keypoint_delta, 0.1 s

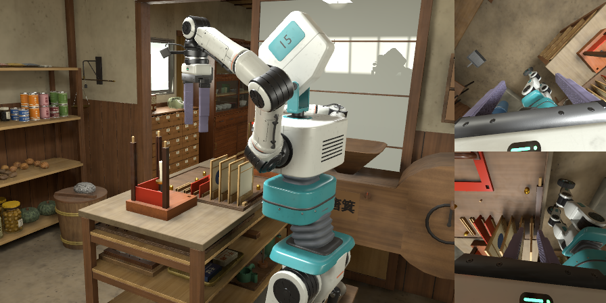R 159 427 1780, -23 90 -38, 81 -3 -58, 35. L -85 173 1115, 0 100 0, -37 0 93, 128. Base. Camera 604, 1 22 98, 100 -3 0

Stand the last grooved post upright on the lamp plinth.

R507541481497495488502497495 L500500500 B500500500
